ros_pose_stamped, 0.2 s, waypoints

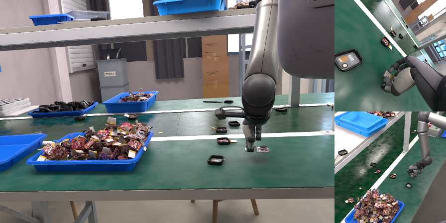R 364 -276 25, 0 0 -100, 60 -80 0, 7, tips 15 24 91, 15 51 92, 6 37 55, -8 34 49. Camera -17 303 291, 76 -61 -22, -64 -77 -7
pose: {position: {x: 0.3635, y: -0.2760, z: 0.0252}, orientation: {x: 0.949, y: 0.317, z: 0.001, w: 0.001}}
gripper: {position: 0.0070}
thumb: {thumb_x: 0.0147, thumb_y: 0.0243, thumb_z: 0.0908}
index: {index_x: 0.0151, index_y: 0.0508, index_z: 0.0924}
middle: {middle_x: 0.0055, middle_y: 0.0369, middle_z: 0.0549}
ring: {ring_x: -0.0084, ring_y: 0.0342, ring_z: 0.0493}

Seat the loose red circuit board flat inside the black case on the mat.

pose: {position: {x: 0.3991, y: -0.2395, z: 0.0303}, orientation: {x: 0.968, y: 0.249, z: 0.001, w: 0.000}}
gripper: {position: 0.0000}
thumb: {thumb_x: 0.0148, thumb_y: 0.0277, thumb_z: 0.0890}
index: {index_x: 0.0159, index_y: 0.0461, index_z: 0.0899}
ring: {ring_x: -0.0084, ring_y: 0.0342, ring_z: 0.0492}
